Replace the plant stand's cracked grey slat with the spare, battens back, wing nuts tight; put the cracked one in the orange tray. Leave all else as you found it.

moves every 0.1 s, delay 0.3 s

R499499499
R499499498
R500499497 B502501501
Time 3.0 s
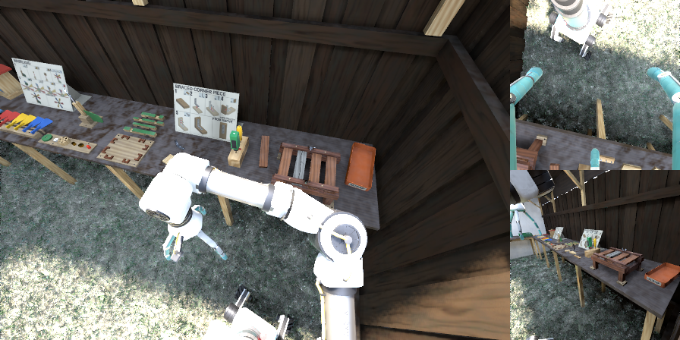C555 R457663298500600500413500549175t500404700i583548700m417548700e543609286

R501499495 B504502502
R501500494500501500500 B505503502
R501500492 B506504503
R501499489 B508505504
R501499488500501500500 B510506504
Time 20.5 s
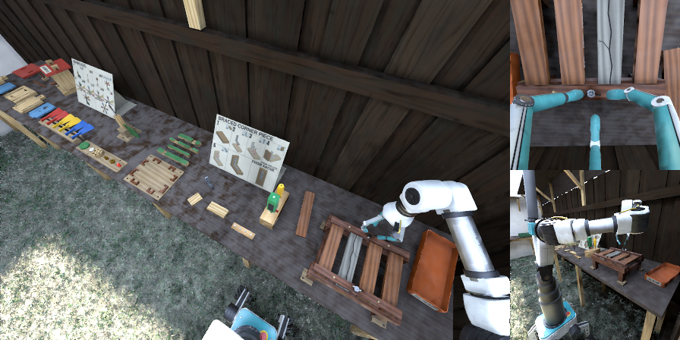C554 R614696318500600500450500587042t500472699i523514699m477514700e629646233

R502524497500497500500
R501525498t500503500i498498500m502498500
R500520499t500508500i493496500m507495500
R499514500t500512500i490494500m510494500
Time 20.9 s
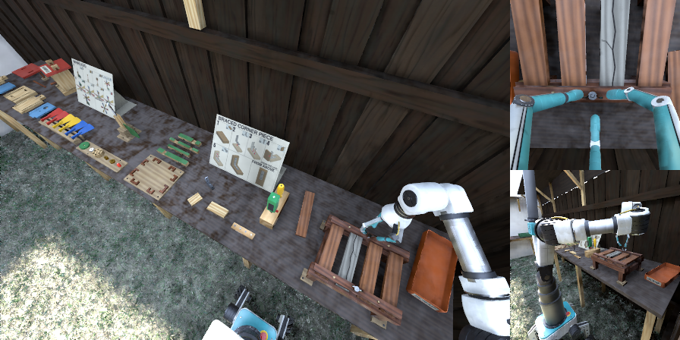C554 R615701317500600500447500585042t500472699i523514699m477514700e630649232

R499507499t500511500i490494500m510494500
Rt500504499i494497498m506497498
R498500500500501500500t500501500i499499500m501499500
R498499500t500502499i498499499m503498499
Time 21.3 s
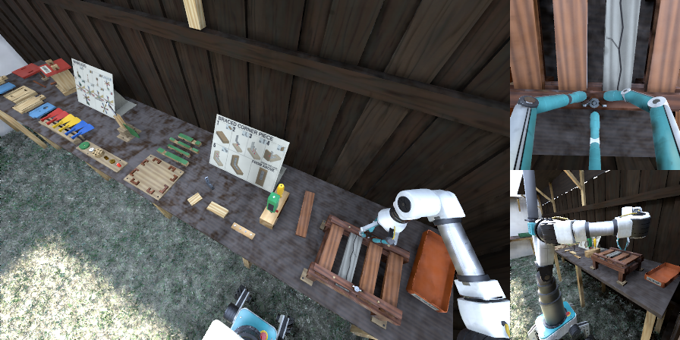C554 R615708317500600500447500585023t500483700i515509700m485509700e630652231

Rt500507499i493496499m508495498
Rt500508498i491495497m510495497
R498498499500501500500t500506498i494497498m508496497
Rt500506498i493496497m509494497
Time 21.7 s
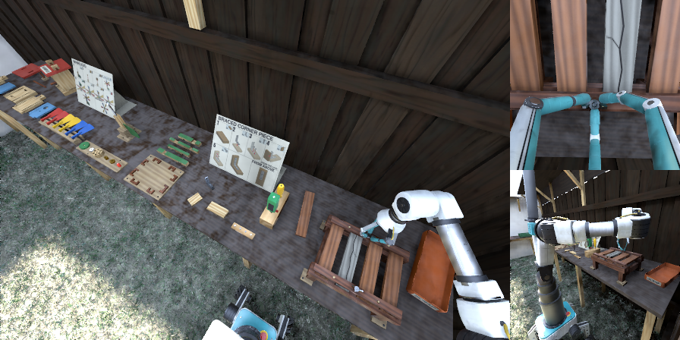C554 R615709317500600500447500585015t500486699i511507699m487507699e630652231

Rm510494496
R499498500500497500500t500506498m510493496
R499498499500479500500i493496497
R498498499500459500500
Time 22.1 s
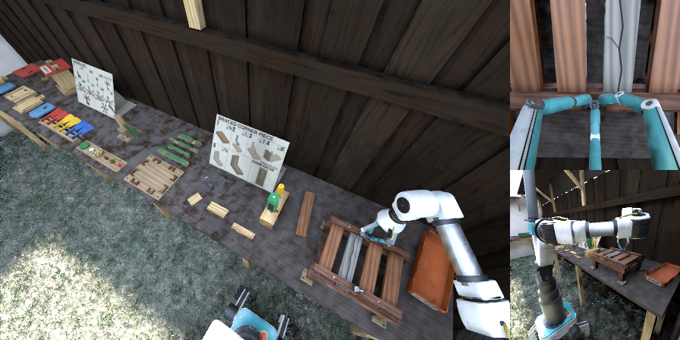C554 R615708317500600500448500585013t500487699i510506699m488507699e630652231

R498498499500444500500
R499499500501438499500
R499499500501436500500
R499498500500439500500t500507498m511496497
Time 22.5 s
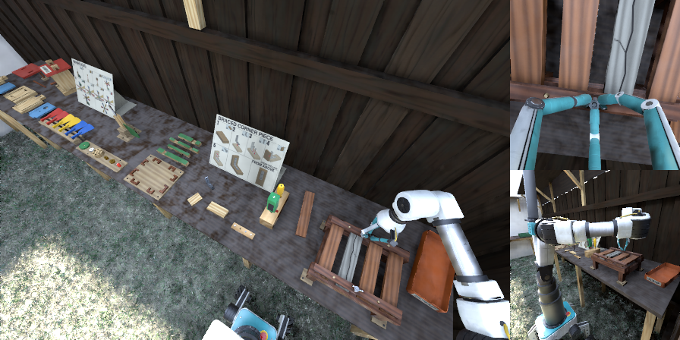C554 R615708317500600500425500567013t500487699i509506698m487506699e630652231

R498499501500457500500t500508498i493495498m512495496
R498499501t500507498i495496498m511496496
Rt500508497i492495497m511495496
Rt500510497i490494496m512494495
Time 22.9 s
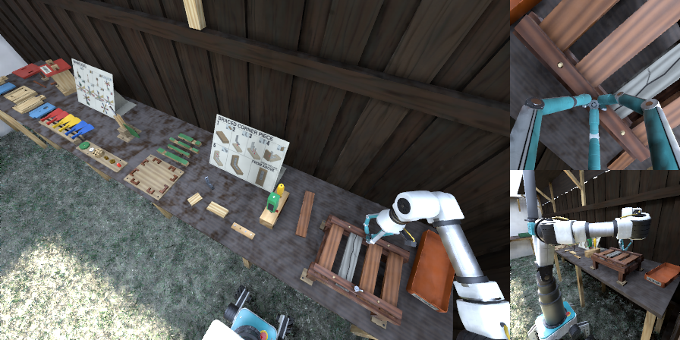C554 R615708317500600500400500500013t500487699i509506698m488506699e630653231

Ri489494496m513492495
Rt500510497
R498498500t500505499i494497498m507496498
Rt500500499i501500500m500501500
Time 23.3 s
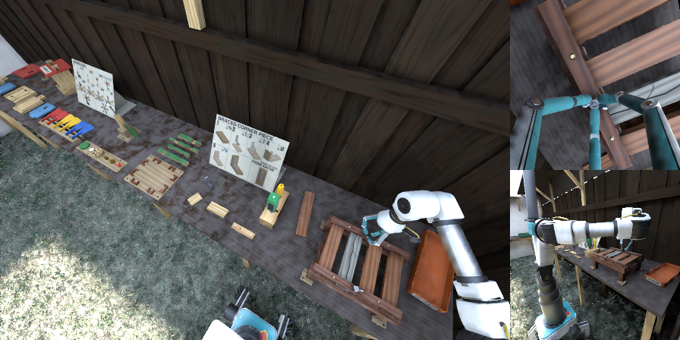C554 R615708317500600500401500488013t500486699i510506699m488506699e630653231

R498497500t500499500i501501500m499501500
R498497500t500498500i502501500m499501500
R498496500t500498500i502501500m498501500
Rt500497500i502501500m498501500
R499497500t500491500i508505500m493504500
R499497500t500487500i510506500m491505500
R495497494t500488500i509505500m492505500
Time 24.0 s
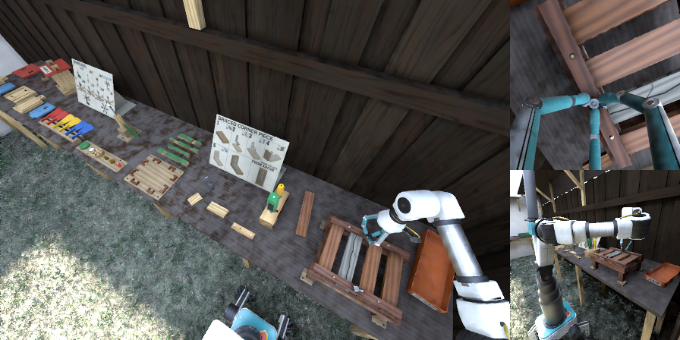C554 R615708317500600500401500488019t500483699i513507699m486508699e630652231

R488498482t500496500e504498485
R486499482t500501500
R488498496t500503500
R492498512
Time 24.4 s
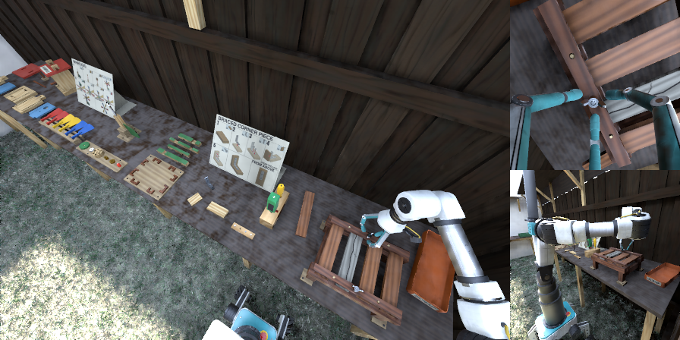C555 R614707315500600500401500488043t500470699i523513699m477513699e631652229

R496499522
R494499521
R487498517i500501501
R481498511t500503500
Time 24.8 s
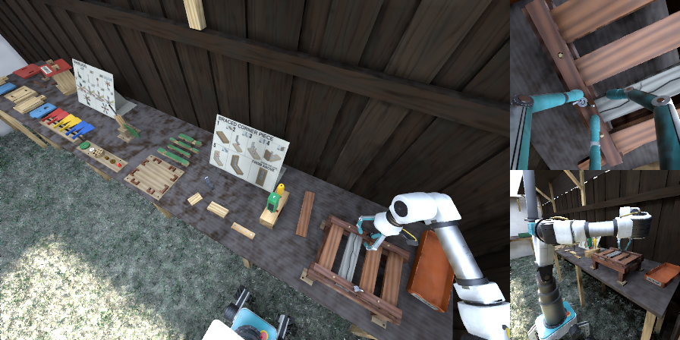C554 R612708316500600500401500489043t500471700i523513699m476514699e630652231

R478498503t500504500
R478498494
R482498486500499500500t500506499
R489498481t500506499
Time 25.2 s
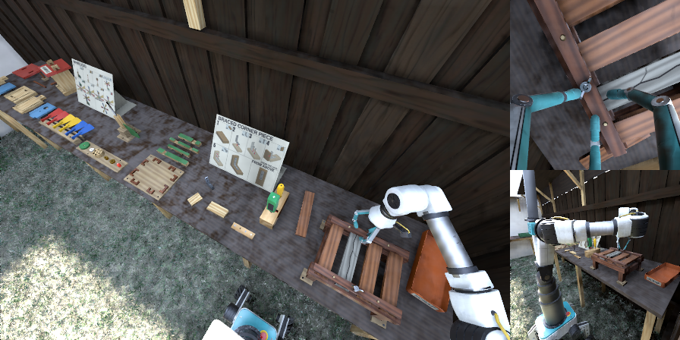C554 R607708321500600500401500489044t500469700i523514700m476514699e628651236

R498498478
R506498480
R513499484
R518499491t500499500
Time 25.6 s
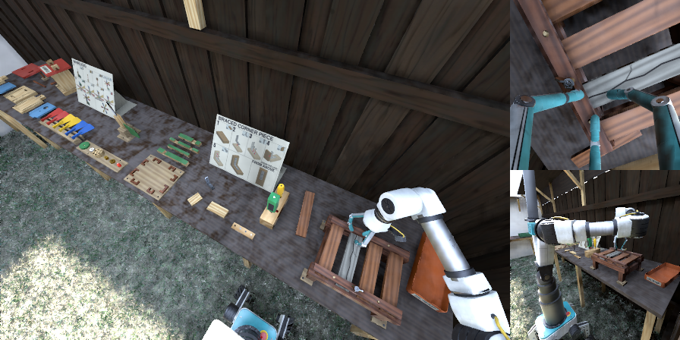C555 R603707315500600500401500487040t500475699i523514700m476514699e630652232

R520499499t500497500
R518499507t500495501
R513499514t500493501
R506499519t500492502
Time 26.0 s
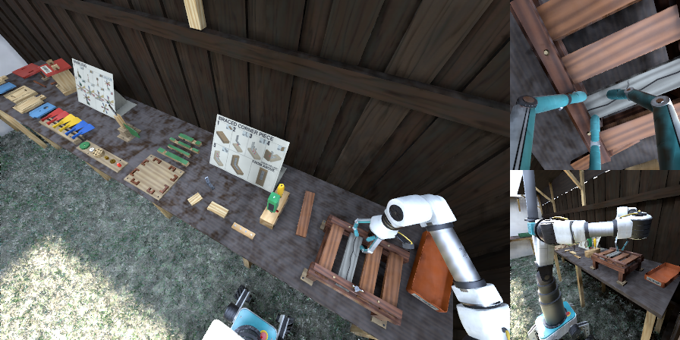C554 R609707312500600500401500488038t500479698i523514700m476514699e632652228

R499499521t500491502
R490499520
R482498515
R477498507
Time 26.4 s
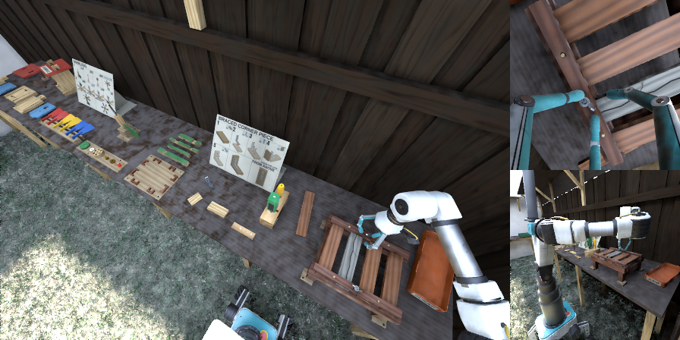C554 R612707317500600500401500488043t500471700i523514700m476514699e630652232

R476498499t500503499
R479498491t500505499
R484498484t500507498
R491498480t500508498
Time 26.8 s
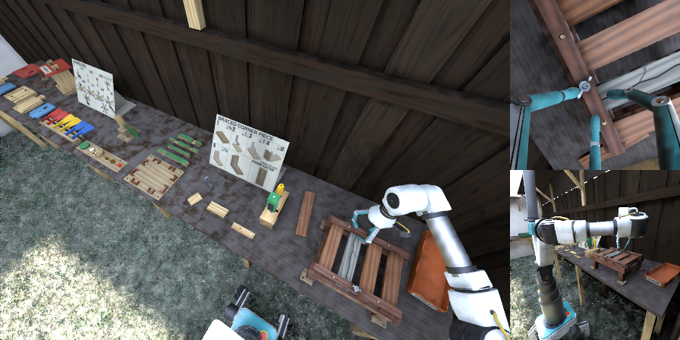C554 R607707320500600500401500488047t500466701i523514700m476514699e628652236

R500498478t500508498
R508498481t500505499
R515499486
R519499494t500499501
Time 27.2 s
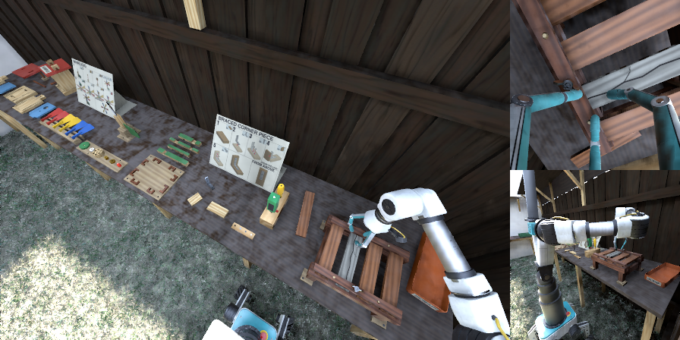C555 R604707315500600500401500487041t500474699i523514700m476514699e630652232

R520499503
R517499511t500495502
R511499517t500493502
R503499520t500492502
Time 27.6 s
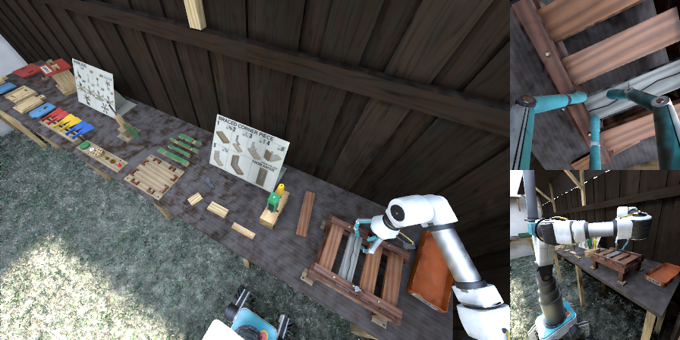C554 R610707312500600500401500488038t500479698i523514700m476514699e632653228

R495499521t500492502
R486499519e494496518
R480498513
R477498504t500502499
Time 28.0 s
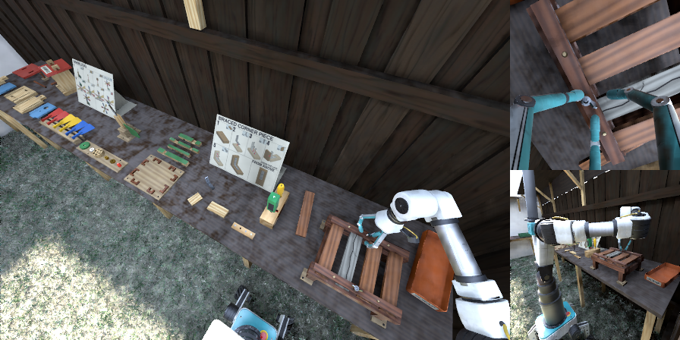C554 R612707318500600500401500488043t500471700i523514700m476514699e630652233

R477498496t500504499
R481498488t500506499
R487498482t500507498
R495498479t500508498
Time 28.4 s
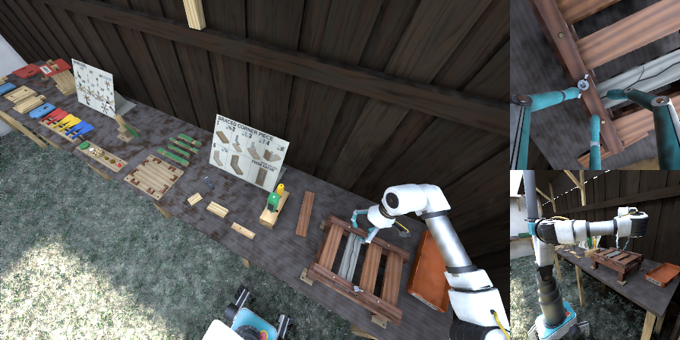C554 R606707320500600500401500488046t500466701i523514700m476514699e628651236

R504498479
R511498483
R517499488
R520499497
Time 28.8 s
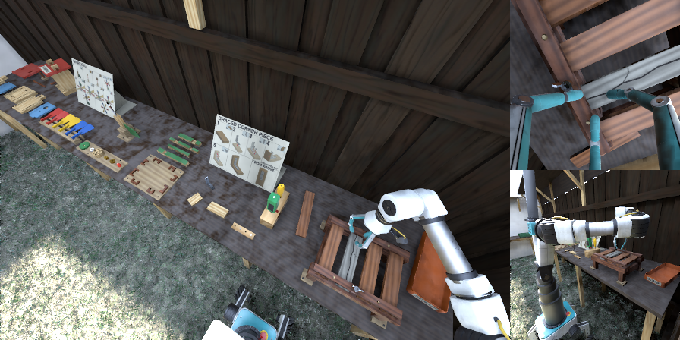C555 R604707314500600500401500487041t500475699i523514700m476514699e630651231

R520499506t500497501
R515499513t500495502
R508499519t500493502
R500499520t500492502
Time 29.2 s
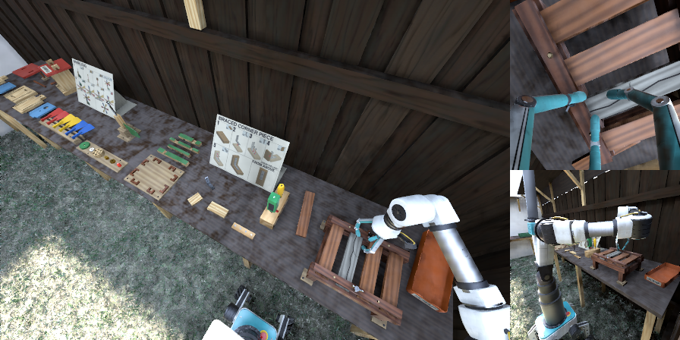C554 R610706312500600500401500488038t500478698i523514700m476514699e632652228

R492499521t500494501
R484499516
R478498510
R476498500t500502500
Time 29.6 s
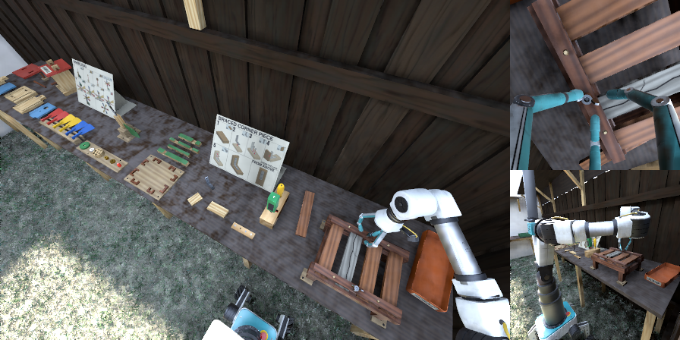C554 R612707318500600500401500488044t500470700i523514700m476514699e630651233

R478498491t500504499
R483499485t500506499
R491501484t500508499
R493499487t500508499
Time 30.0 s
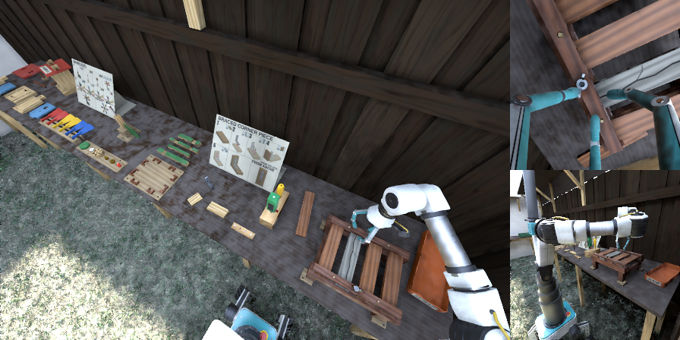C554 R605706320500600500401500488046t500466701i523514700m476514699e629651236

R491493493
R498485499t500503499
R517479503t500500499
R532482504t500498500
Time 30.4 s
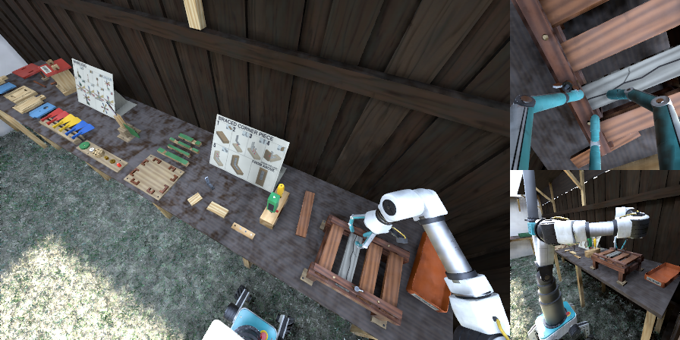C554 R603706315500600500401500488040t500475699i523514700m476514699e630652233

R538493503t500497501
R530501502
hold
hold
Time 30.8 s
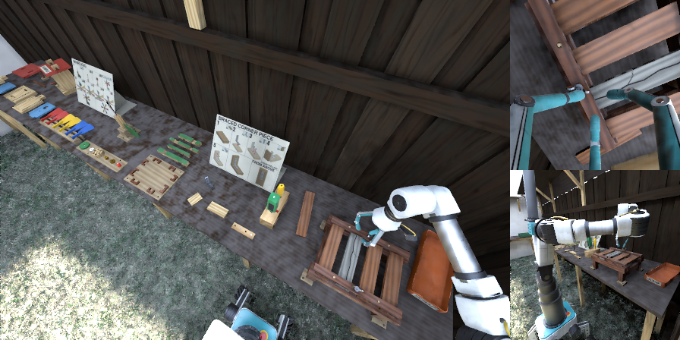C554 R611701317500600500401500488041t500474699i523514700m476514699e630650232

R500499500
hold
hold
hold
R498501499500502500500
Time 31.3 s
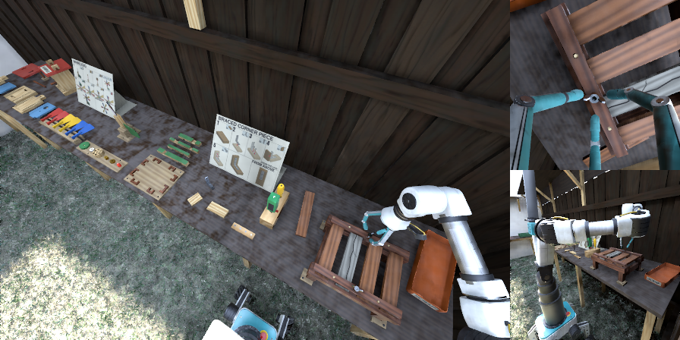C554 R616702317500600500401500488042t500473700i523514700m476514699e630650232

R498504499500504500500
R499509499500507500500
R499512500500509499500t500503500i497498500m502499500
R499512500500508499500t500509500i492495500m507496500
R498509500500507500500t500513500i489493500m510494500
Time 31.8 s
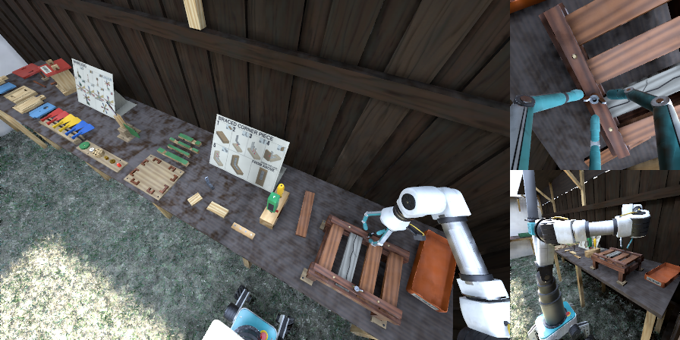C554 R616704317500600500400500492042t500473700i523514700m476514699e630651231

Rt500511500i491494500m510494500
R499501499500503500500t500505499i494496498m505497499
Rt500509497i489494496m510494497
R498499500
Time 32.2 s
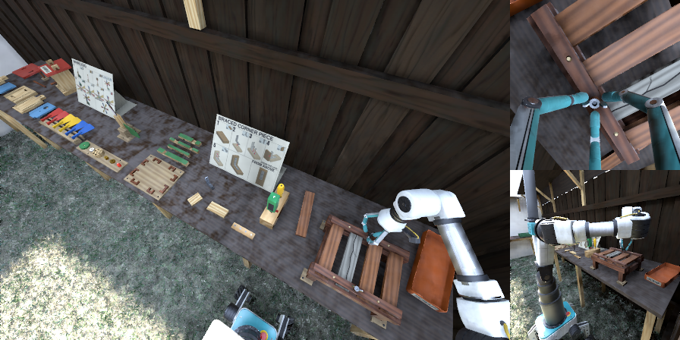C554 R616708317500600500400500500019t500485700i513508700m486508700e630652231

R498499500t500506498i493496498m507496498
R498499500500501500500t500506498i492496497m508495497
hold
Rt500507498
hold
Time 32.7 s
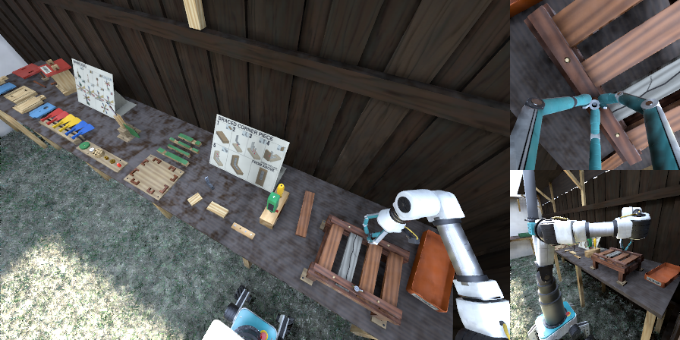C554 R616708317500600500400500502013t500487699i511506699m488507699e630652231

R498499500501497500500
R498498500501479500500i491496497m508494497e501498497
R498498500500457500500t500508497i490495496m509493496
R498498500500441500500t500509497i489494496m511493496
R498498500500435500500t500510497m513493495
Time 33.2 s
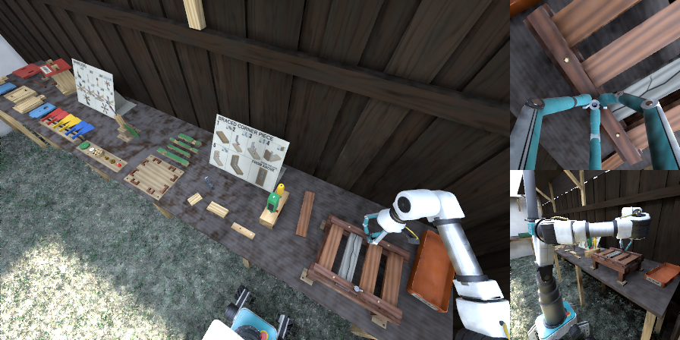C554 R616708317500600500400500500013t500487699i511506699m489507699e630652231

R498498500501433500500m513494495
R498498500501433500500i490493496
R497498500500433500500
R497498500500433500500
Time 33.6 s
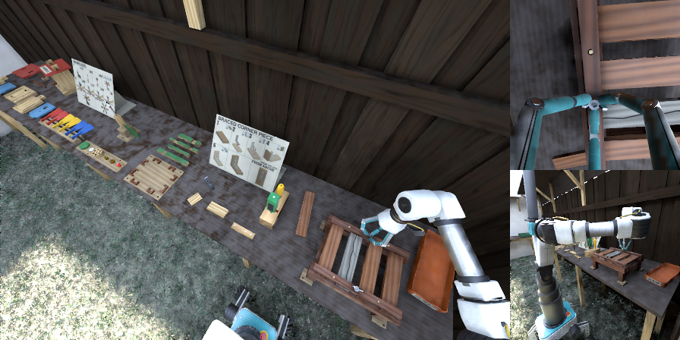C554 R616708317500600500422500438012t500487699i509506698m488506699e630652231

R497499500500433500500e500499500
R497499500500432500500
R497498499500432500500
R497498499500432500500
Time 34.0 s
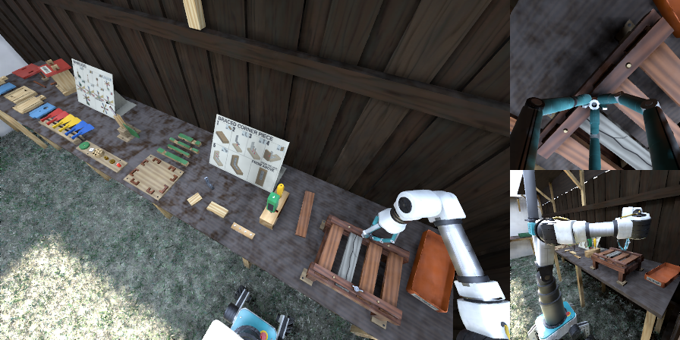C554 R615708317500600500490500401012t500487699i510505699m489506699e630652231

R497498499500433500500
R497498499500437500500i488494496m511492496
R498499499500455500500
hold
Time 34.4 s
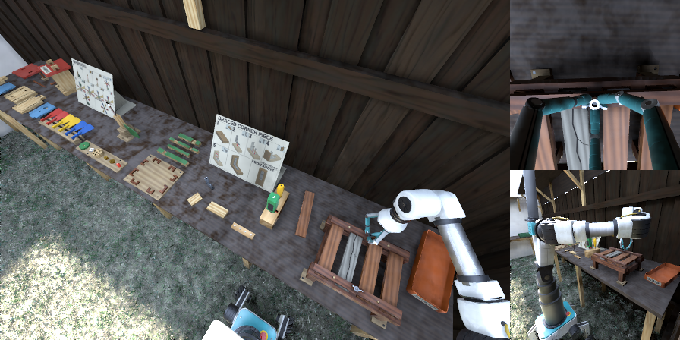C554 R615707317500600500565500424012t500487699i510505699m489507699e630652231

hold
R499499499500498500500
hold
Rt500508497m510491495
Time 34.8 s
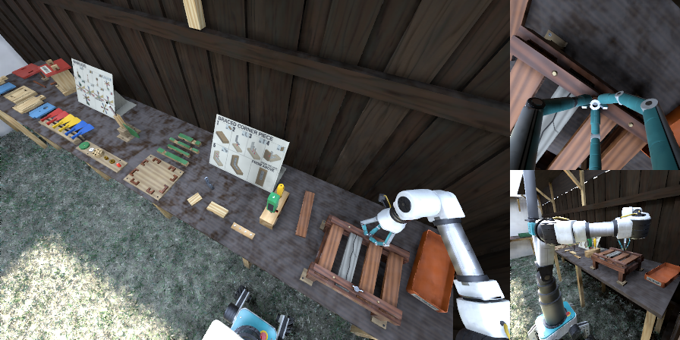C554 R615707317500600500593500463012t500488699i511506699m489507699e630652231

hold
R498497499i489495496m509491496
R498494499i488494495m510491495
R498489499
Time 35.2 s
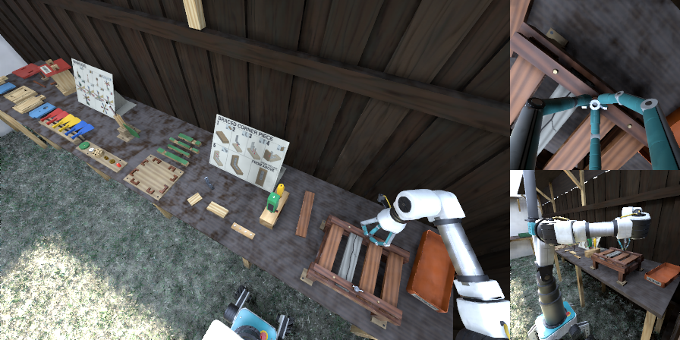C554 R615707317500600500593500464012t500488699i510506699m489507699e630652231

R498485498
R499484498500503500500
R501487498500508500500t500508498i492495497m511494496
R505492497500516500500t500506498i495496498m509495496
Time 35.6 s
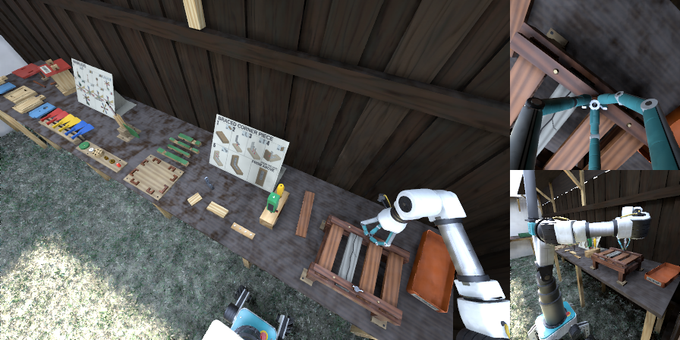C554 R615706317500600500593500464012t500487699i510506699m488506699e630651231

R508496495500525500500
R512497492500534500500m509495497e503498489
R514498491500541500500
R515498490500545500500
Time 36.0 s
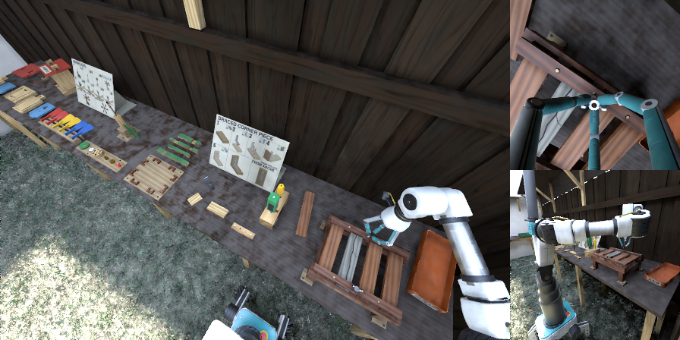C554 R617702316499600500588500453013t500487699i510506699m488506699e630650230

R514499489500547499500
R509499486500547499500t500507498i492496497m510493496
R500499482500547499500t500508497i490495496m512492495
R492498478500548500500t500509497i489494496m513492495
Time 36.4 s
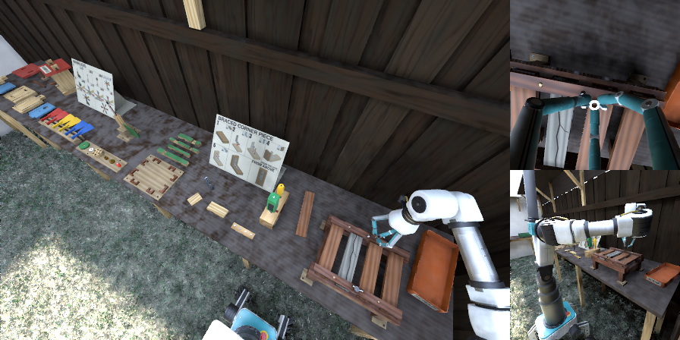C554 R622702313499600500556501417013t500487699i510506699m488507699e631649226

R487498477500548500500
R486498477500545500500i490493496
R487499479500541500500
R489501483499533500500e502499485
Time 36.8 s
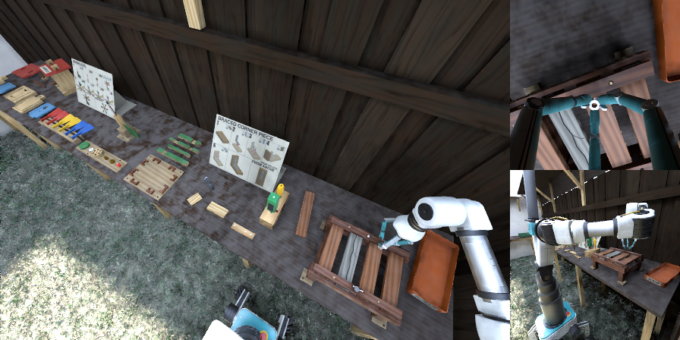C554 R622702307500600501503501400012t500488699i509506698m488506699e633650220

R492506488499525501500e502502487
R494513493499516501500t500507498i492495497m511493496
R496520496t500506498i494497498m509494496
R498522498500503500500
